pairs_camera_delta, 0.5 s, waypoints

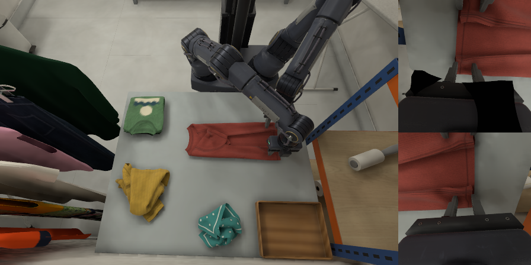R 312 83 835, 2 42 91, 100 1 -2, 32. L 317 -32 888, 2 60 80, -100 -1 3, 33. Base. Camera 817, -2 -42 -91

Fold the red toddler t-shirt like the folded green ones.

R: position x=+0 y=+3 z=+7 grip=+3 | L: position x=+0 y=+2 z=+3 grip=+1
